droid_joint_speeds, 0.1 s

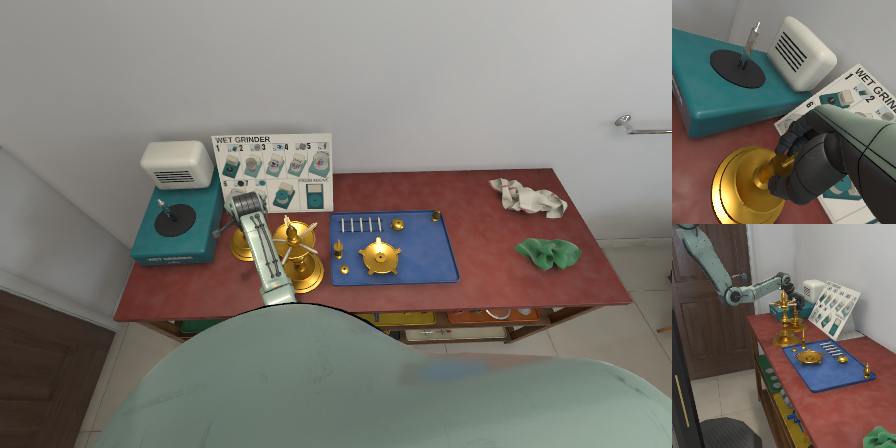R joints 0 19 83 7 -65 -11, 706 47 116, 0 0 -100, 98 19 0, 30, tips 20 31 149, 31 81 150, 8 80 150, -14 48 79. Torso joints 752. Base. Head -23 57. Camera 94 -28 939, 50 -22 -84, -40 -92 0

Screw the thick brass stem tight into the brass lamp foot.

[0.00, -0.01, 0.02, 0.00, -0.01, 0.00, 0.76, 0.000, 0.000, 0.000, 0.000, 0.000, 0.000, 0.000, 0.018, 0.001, 0.000, 0.000, 0.000, 0.000, 0.000, 0.000, 0.00, 0.00, 0.00]
